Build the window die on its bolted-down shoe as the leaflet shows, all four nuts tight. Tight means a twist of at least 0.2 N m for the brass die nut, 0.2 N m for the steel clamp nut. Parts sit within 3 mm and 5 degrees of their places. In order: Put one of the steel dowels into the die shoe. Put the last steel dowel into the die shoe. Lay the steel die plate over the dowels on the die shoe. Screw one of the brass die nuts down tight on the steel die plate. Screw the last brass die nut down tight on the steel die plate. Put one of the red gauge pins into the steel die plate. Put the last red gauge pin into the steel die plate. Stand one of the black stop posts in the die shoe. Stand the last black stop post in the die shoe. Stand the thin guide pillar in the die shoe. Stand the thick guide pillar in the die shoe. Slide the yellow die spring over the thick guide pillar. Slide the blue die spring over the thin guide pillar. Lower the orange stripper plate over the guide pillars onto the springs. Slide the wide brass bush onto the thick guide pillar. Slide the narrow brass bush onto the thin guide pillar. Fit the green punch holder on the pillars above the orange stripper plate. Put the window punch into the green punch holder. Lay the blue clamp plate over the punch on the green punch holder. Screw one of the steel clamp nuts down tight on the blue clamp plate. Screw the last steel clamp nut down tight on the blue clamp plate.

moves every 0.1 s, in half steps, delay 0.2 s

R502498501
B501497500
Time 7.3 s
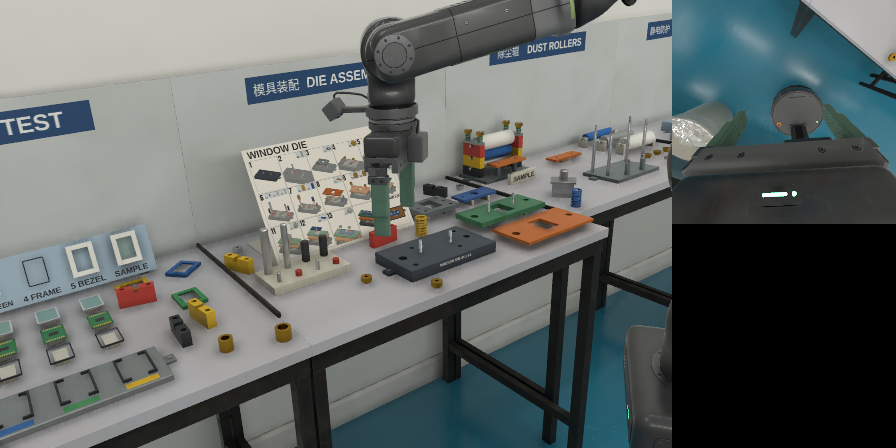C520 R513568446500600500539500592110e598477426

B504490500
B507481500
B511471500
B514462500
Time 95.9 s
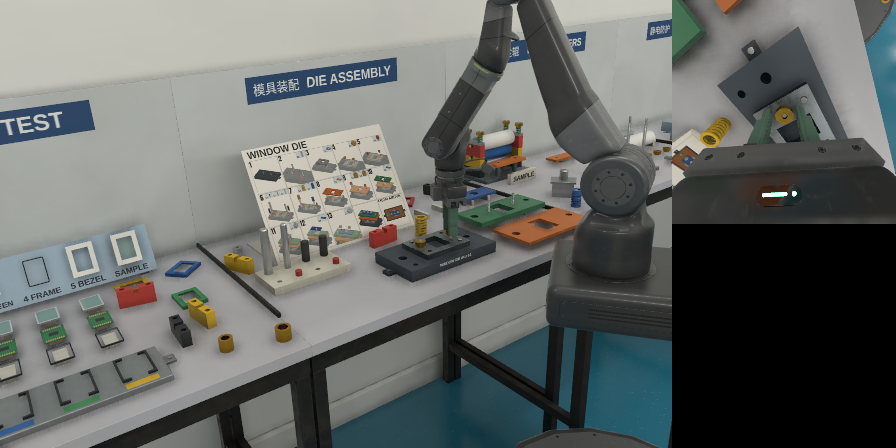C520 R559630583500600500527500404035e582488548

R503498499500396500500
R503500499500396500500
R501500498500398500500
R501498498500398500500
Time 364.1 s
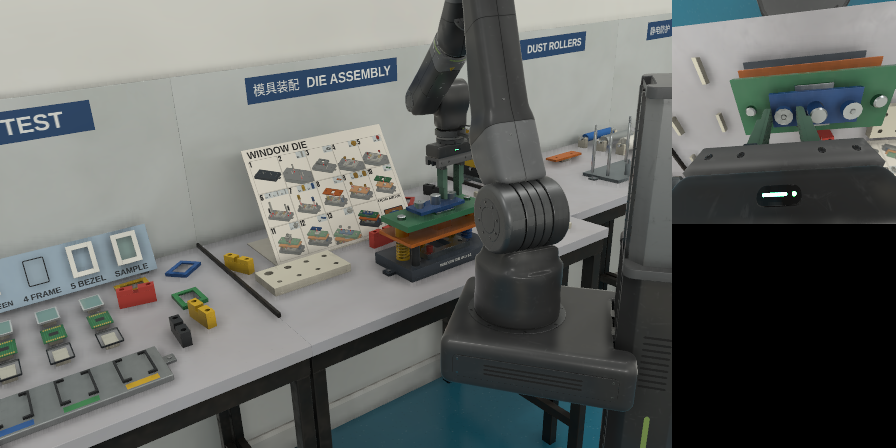C520 R560607582500600499424500436034e559481518

R501500498500398500500
R501500498500396500500
R499498497500396500500
R499498497500398500500
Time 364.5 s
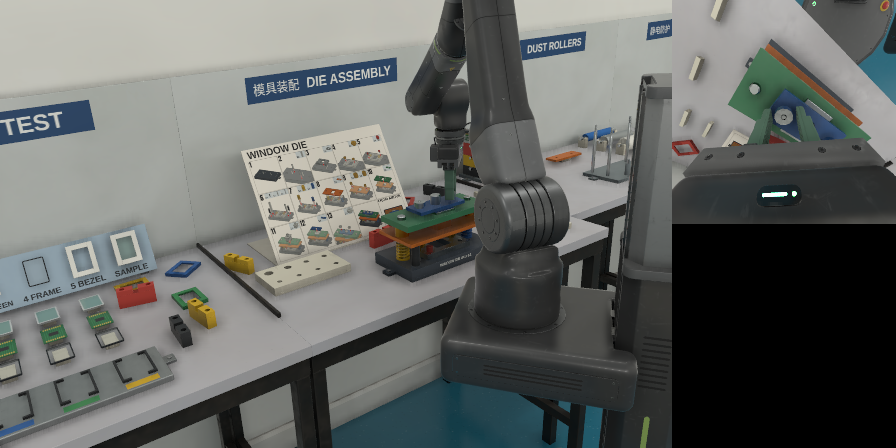C520 R560607582501600500490500400034e559481518

R501498498500398500500
R501500498500398500500
R499500497500398500500
R499498497500398500500
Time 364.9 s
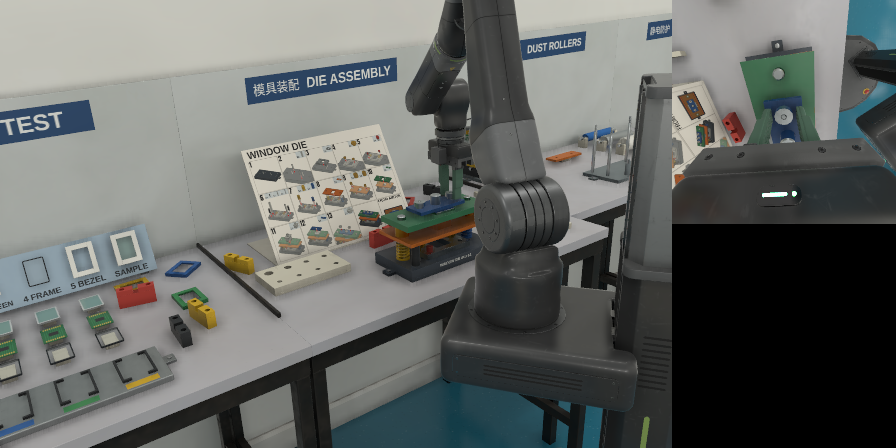C520 R560607582501600500563500423034e559481518

R501498498500396500500
R501498498500396500500
R499500497500398500500
R499498497500398500500
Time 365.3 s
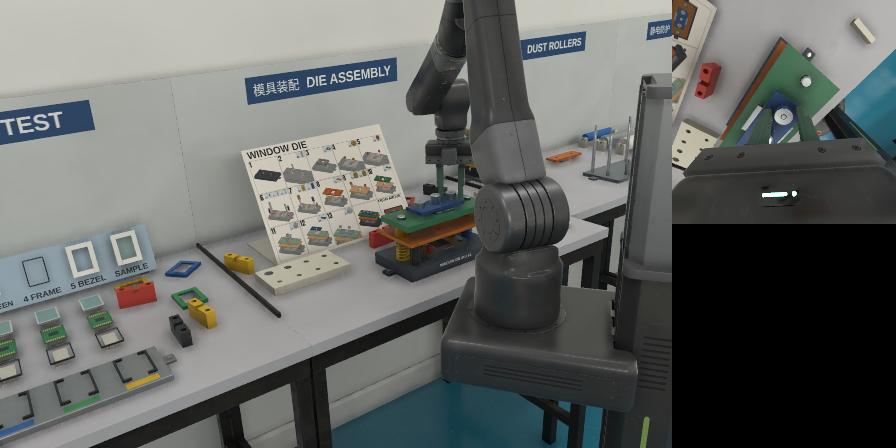C520 R560607582500600500600500490034e559481518

R499498497500398500500
R501498498500398500500
R501500498500398500500
R499500497501396498500
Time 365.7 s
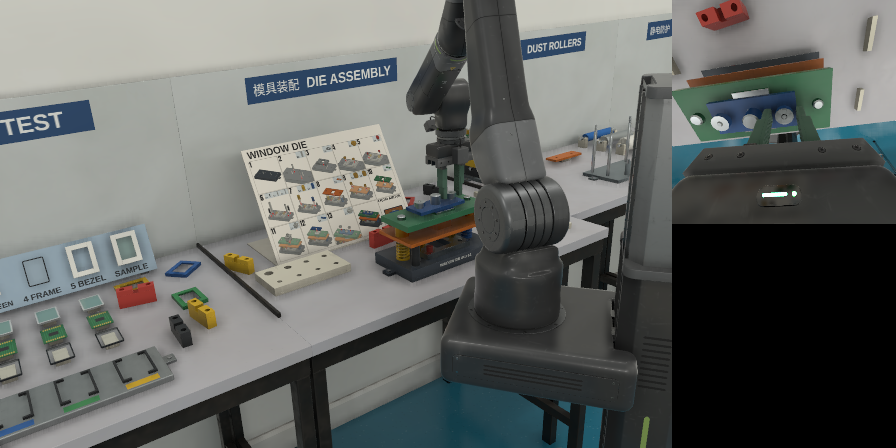C520 R560607582500600500578500563034e559481518

R499500497501396498500
R499498497500398500500
R500498500500398500500
R501498498502398501500
